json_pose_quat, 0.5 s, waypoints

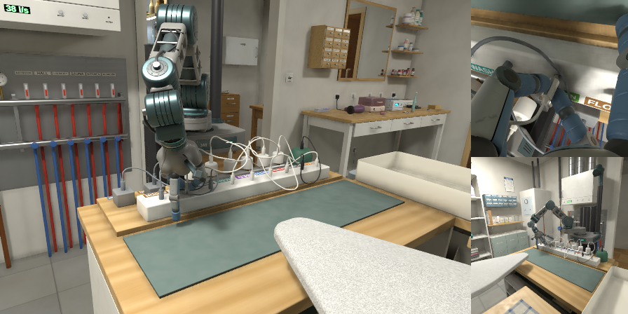R 449 -208 868, -39 37 -85, -69 -73 0, 7, tips 0 -12 156, 100 0 155, 0 14 157, -100 0 155. Base. Camera 1180 -541 1180, -80 53 -28, 54 84 4
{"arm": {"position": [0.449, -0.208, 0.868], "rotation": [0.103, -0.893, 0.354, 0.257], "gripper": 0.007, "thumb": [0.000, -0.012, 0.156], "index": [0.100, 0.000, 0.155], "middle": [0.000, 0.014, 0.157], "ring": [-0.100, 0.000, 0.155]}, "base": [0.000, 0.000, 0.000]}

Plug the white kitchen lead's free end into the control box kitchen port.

{"arm": {"position": [0.450, -0.207, 0.857], "rotation": [0.103, -0.893, 0.354, 0.256], "gripper": 0.000, "thumb": [0.000, 0.011, 0.141], "index": [0.098, 0.000, 0.156], "middle": [0.000, -0.021, 0.131], "ring": [-0.098, 0.000, 0.155]}}
